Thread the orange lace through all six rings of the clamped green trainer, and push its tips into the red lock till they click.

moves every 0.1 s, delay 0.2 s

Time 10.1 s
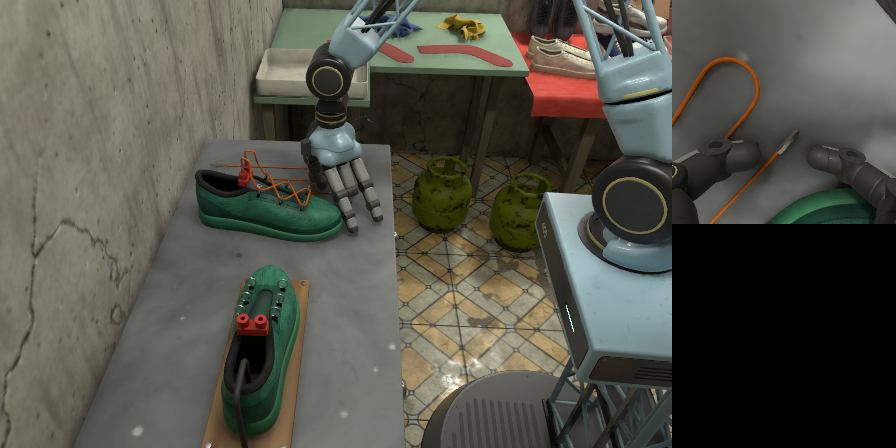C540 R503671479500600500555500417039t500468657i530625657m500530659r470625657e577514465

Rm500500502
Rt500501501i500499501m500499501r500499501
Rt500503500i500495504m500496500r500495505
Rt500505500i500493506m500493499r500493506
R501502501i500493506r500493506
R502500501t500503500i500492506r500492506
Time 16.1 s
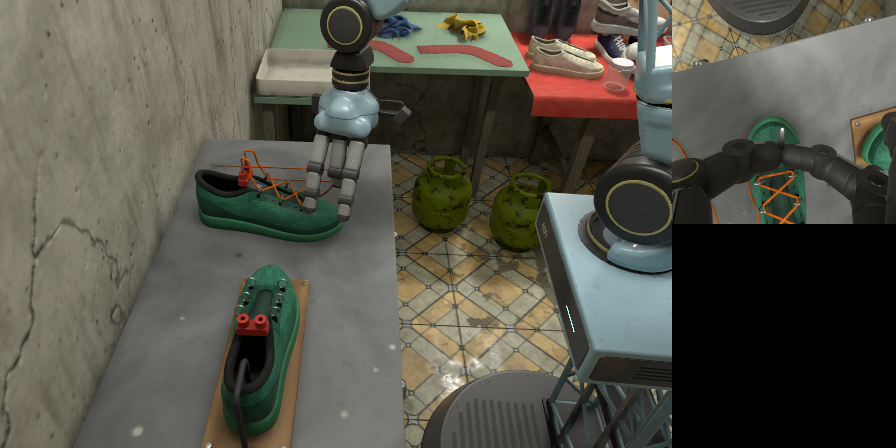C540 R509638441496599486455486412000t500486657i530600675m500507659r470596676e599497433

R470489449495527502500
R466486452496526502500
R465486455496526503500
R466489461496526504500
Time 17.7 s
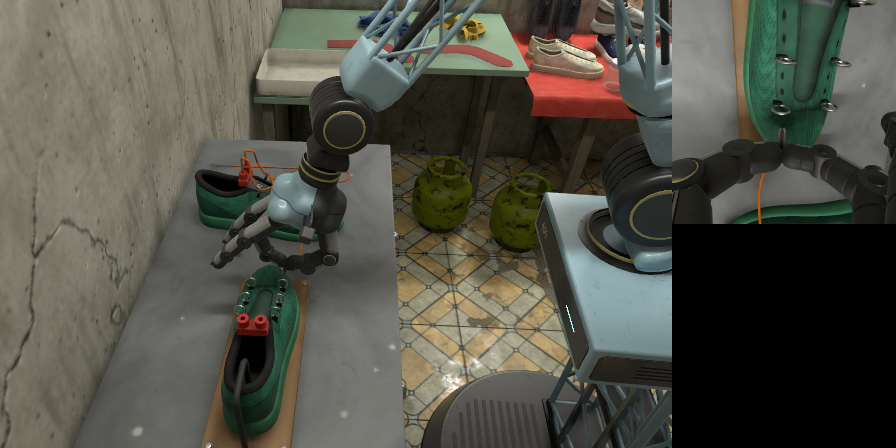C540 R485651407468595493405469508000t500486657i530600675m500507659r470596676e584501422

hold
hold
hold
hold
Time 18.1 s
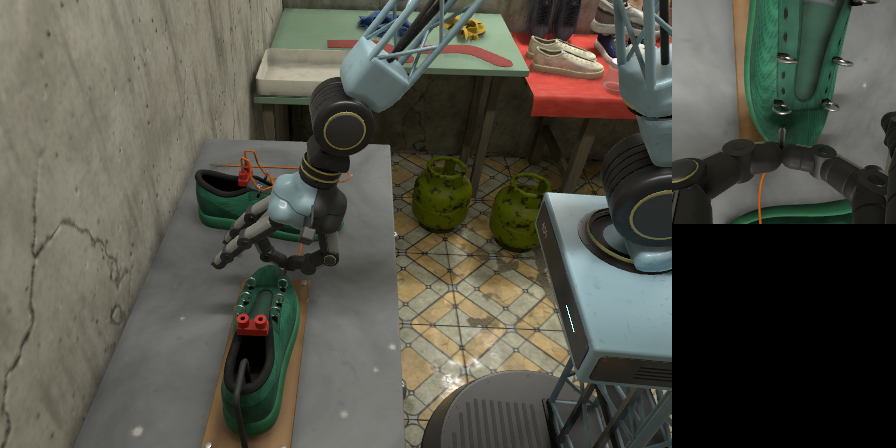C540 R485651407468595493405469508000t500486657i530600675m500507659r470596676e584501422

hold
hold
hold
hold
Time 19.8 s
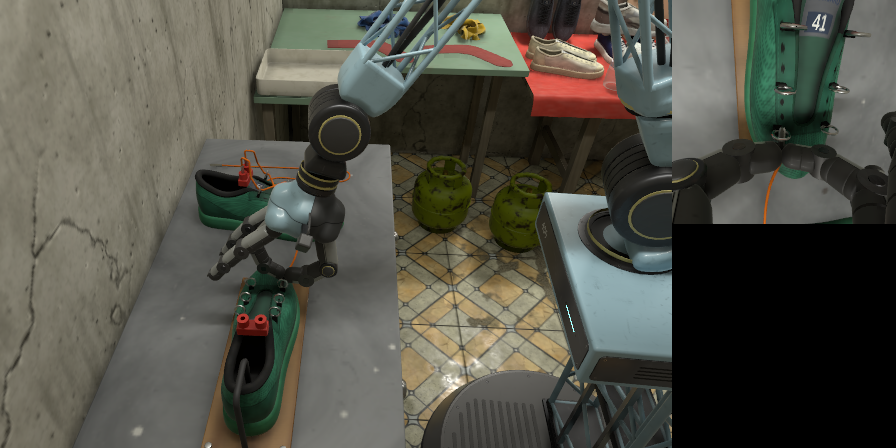C540 R484652401468594485405470511000t500486657i530600675m500507659r470596676e582502425

R500502496488500500500e495505525
R499501497491500500500e496504519
R499500498
hold
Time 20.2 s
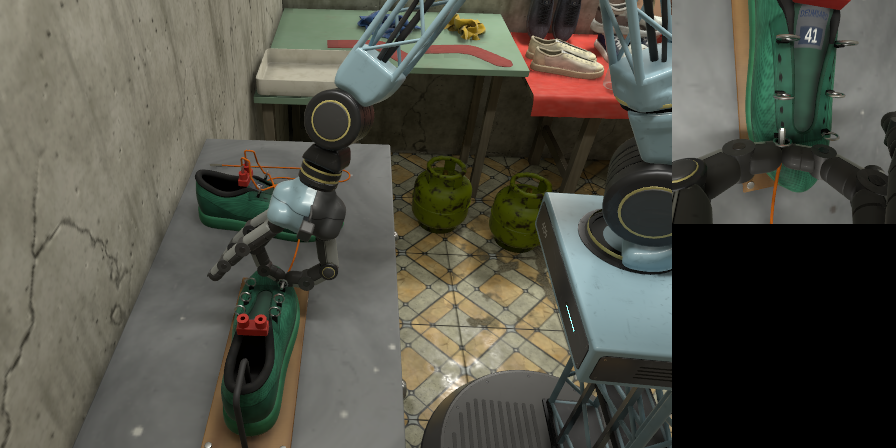C540 R484653399468590471406471516000t500486657i530600675m500507659r470596676e581503434

hold
hold
hold
Rt500503499m500494497r500499500
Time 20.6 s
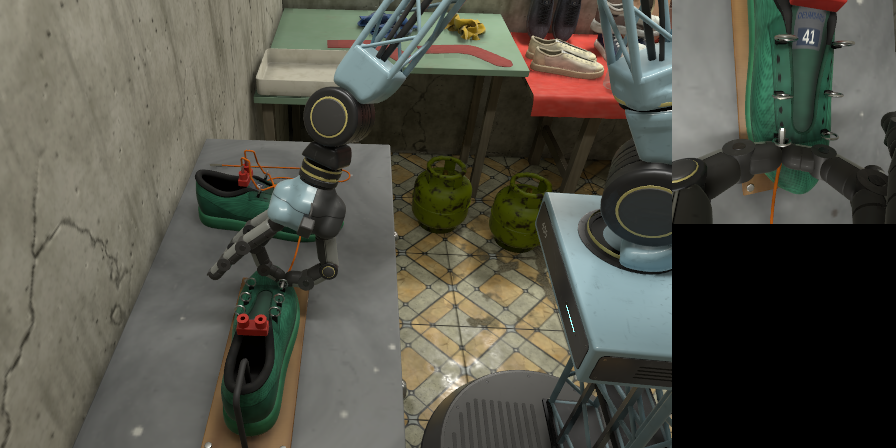C540 R484653399468590470406471516000t500486657i530600675m500507659r470596676e581503435

Rt500501500m500497499
Rt500499500m500501500r500501500
Rr500501500
Rt500499500
Rt500499500m500502500
Rt500497500m500503500
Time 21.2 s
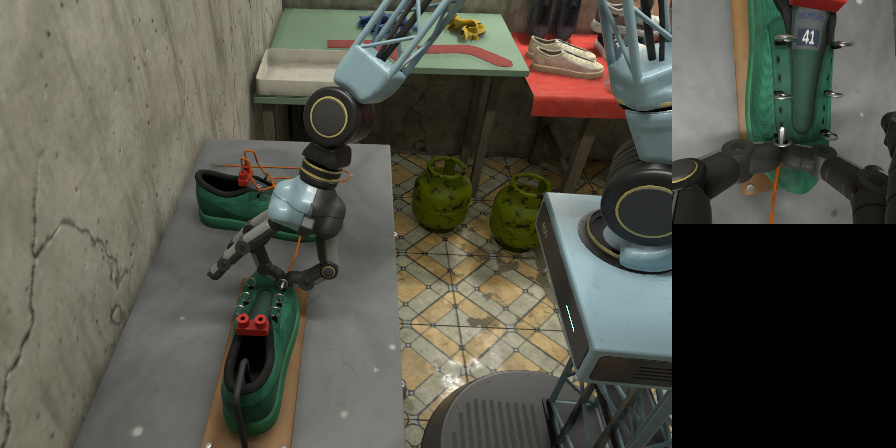C540 R484653399468590470406471516000t500485657i530600675m500508659r470596676e581503435

Rt500493500i500506497m500509500r500507497
Rt500492501i500514491m500511501r500516491
Rt500493501r500518489
Rt500494502i500510493m500502501r500516489
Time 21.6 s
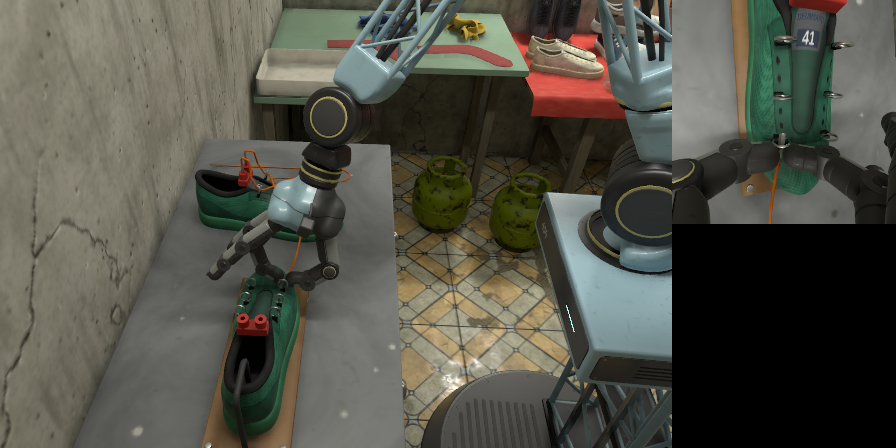C540 R484653399468590470406471516008t500482657i530604673m500513659r470600674e581503435

R501501501t500498501i500512491m500499500r500514490
R501502504t500502501i500511491r500510492
R501502505t500504500r500506495
R501502505499500500500t500504500
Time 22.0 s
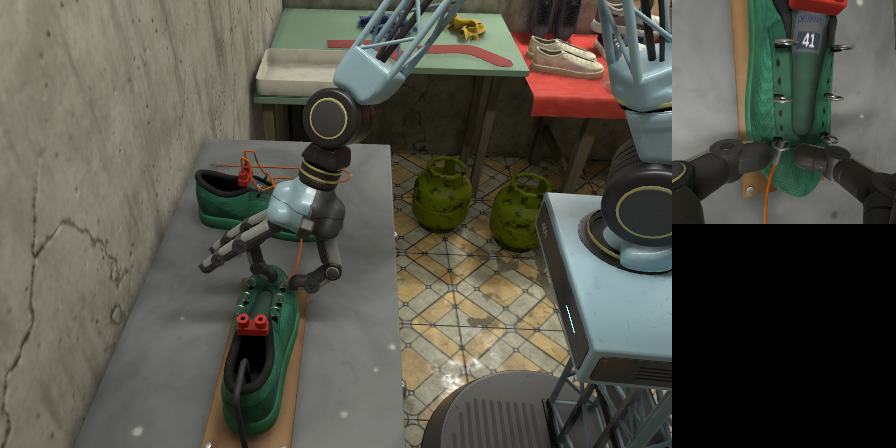C540 R484653399468590470406471516018t500476658i530619662m500518660r470621660e581503435

R502502505r500504496
R502502505i500501499
R501501503
Rr500505496
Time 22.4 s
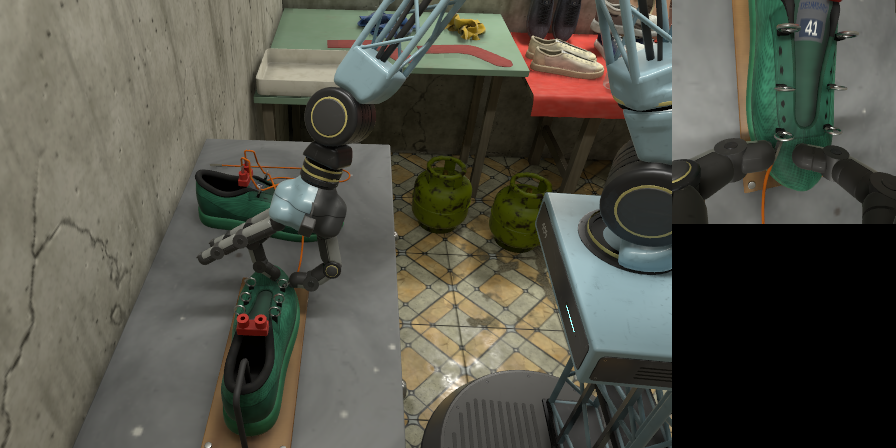C540 R485654401468590469406472516014t500480658i530624657m500517660r470621660e580504437

hold
Rr500503497
R500500500
hold
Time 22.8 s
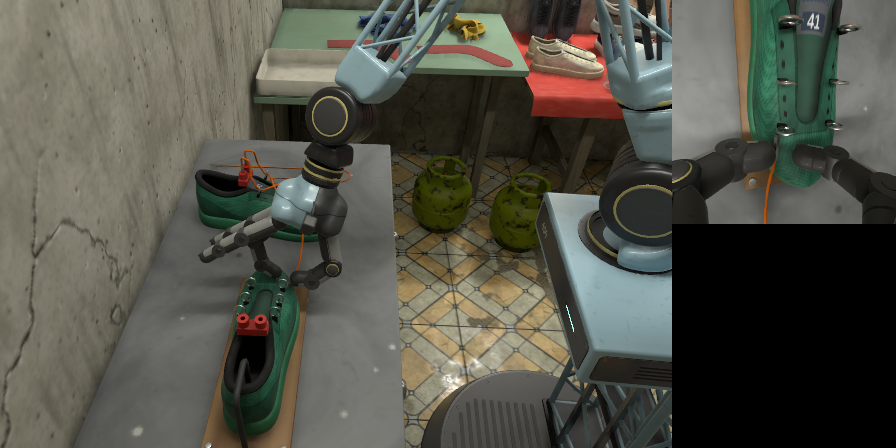C540 R485654402468590469406471516014t500480658i530625657m500517660r470625657e580504437

hold
hold
Rt500502500m500498500
Rt500505500m500495500
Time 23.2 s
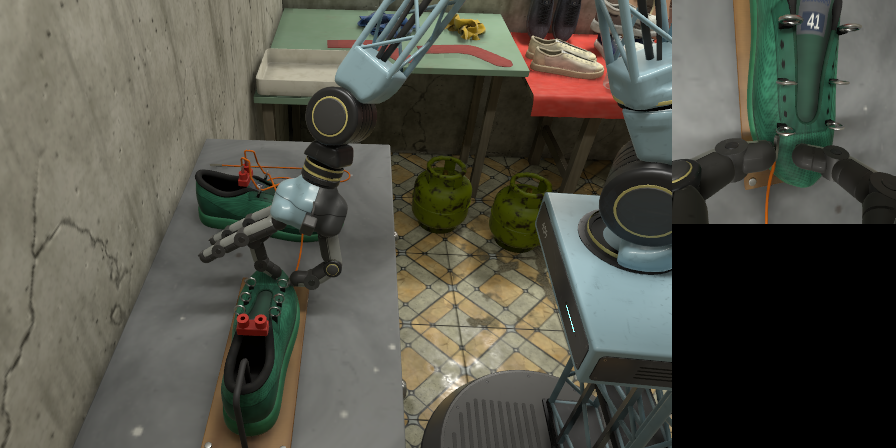C540 R485654402468590470406471516014t500480658i530625657m500517660r470625656e580504437

Rt500500499m500495500
Rt500499500m500495500
Rt500498500m500495500
Rm500495500
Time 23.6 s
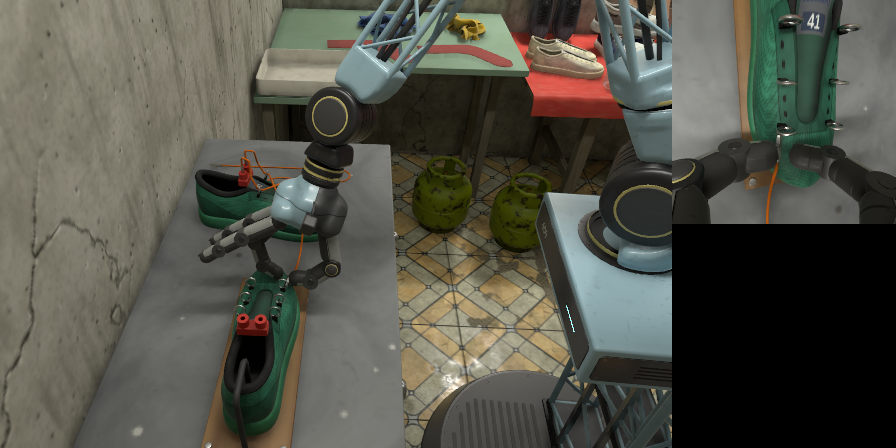C540 R485654402468590470406471516007t500482658i530625657m500513660r470625656e580504437

Rt500501499m500499499r500499501
Rt500504498i500497503m500496497r500496503
Rt500504500i500500499m500498500r500500501
Rt500505500
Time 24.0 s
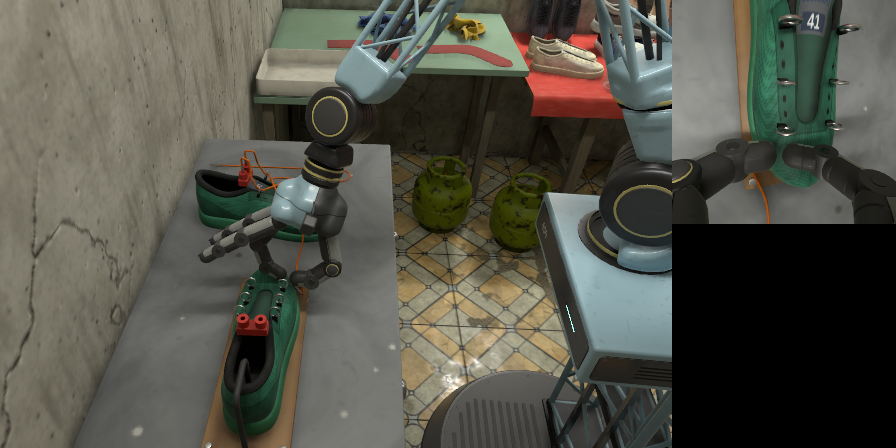C540 R485654402468590470406471516004t500482658i530625657m500509660r470625657e580504437

Rt500505501i500501499
R500498501t500505500
R500495501t500505500
R500492501t500501499i500502498m500497499
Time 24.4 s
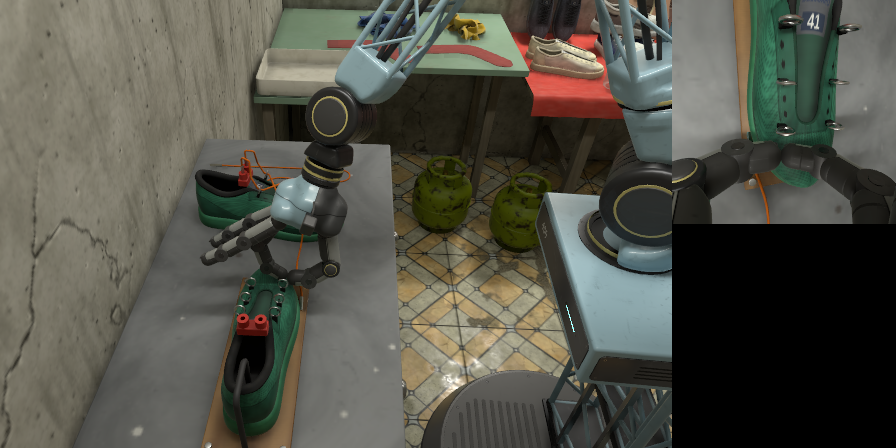C540 R485654402468590470405472516000t500486658i530621660m500507660r470624657e581504437

R500491501t500501499i500499501m500496498r500495504
R500494501i500497503r500493505
Ri500497503m500496498r500493506
Ri500497503r500495504
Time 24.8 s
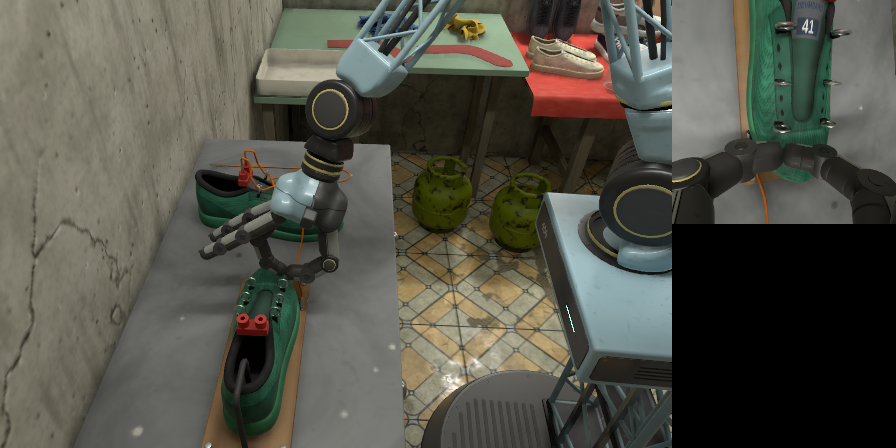C540 R485651402468590470406471516000t500487658i530621660m500507660r470622659e583503436

Rr500496503
R500500501500499500500r500495504
R501501506504498496500t500499499i500501499m500501499r500500501e497500495
R502501513508497491500t500492500i500505496m500509500r500506495e493501489
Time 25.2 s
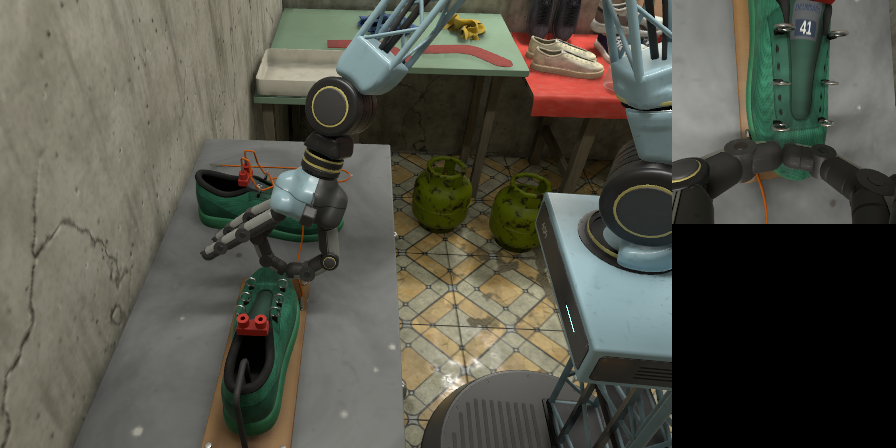C540 R485651402468590469405471516000t500487658i530617663m500507660r470615664e583503436

R503506520511497488500t500489500i500507494m500514500r500510492e487503487
R504514529514497487500r500505496e480507488
R504519531514496487500i500503497r500505496e475510488
R503521527514496488500m500503500r500504496e473511488
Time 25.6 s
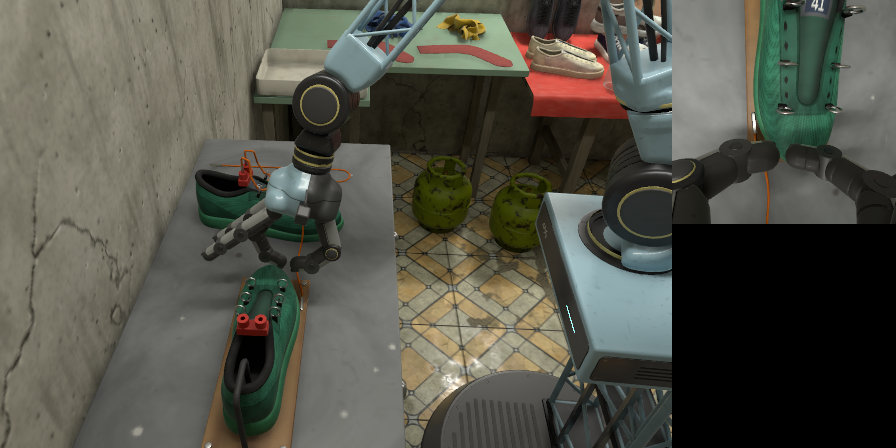C540 R487653409481596480402483509014t500480658i530623659m500517660r470619662e578504432

R503521520512497490500i500502498
R502519513509498493500i500504496
R501513507506499496500i500504496r500504496
Rr500503497
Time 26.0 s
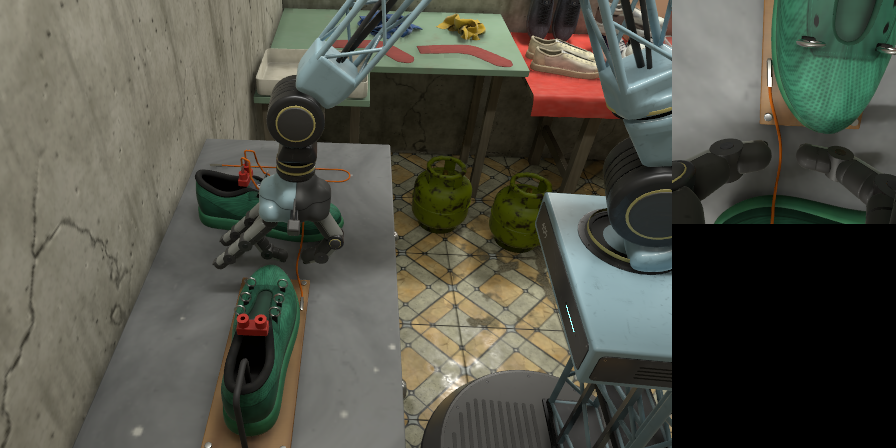C540 R488662420498600496400498502022t500476658i530622660m500521660r470621660e567509428

R501501500i500504496
R501500500i500503497
Rt500501500m500499500r500504496
R500506499t500501499m500499499
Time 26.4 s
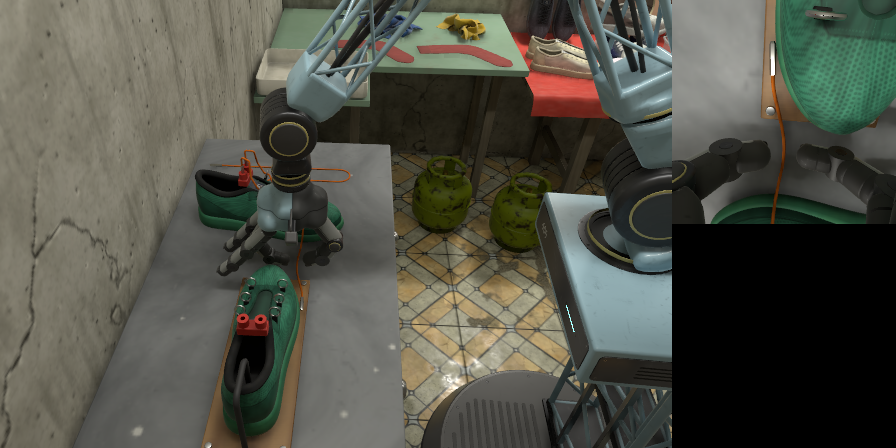C540 R488664422500600500400500502022t500476658i530622659m500521660r470620661e566510427

R500516500t500503499i500501499m500496498r500503498
R499518500t500502500i500503497m500498500r500505496
R500512500t500501500m500499500r500504496
R501506500t500502499i500502499m500496499r500499500
